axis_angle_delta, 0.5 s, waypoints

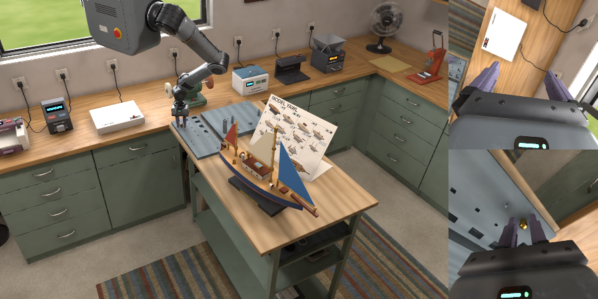R 230 -77 33, 0 0 -100, -55 84 0, 29. L 266 428 459, -34 5 -94, 21 98 -3, 94. Base. Camera -1086 -1342 1237, 64 47 -61, 59 -81 0

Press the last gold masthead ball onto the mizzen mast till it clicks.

right position: 0.0 0.0 0.3; gripper: 0.0
left position: 0.0 0.0 0.0; rotation: -0.20 -0.88 0.42 0.9
base: 0.0 0.0 0.0
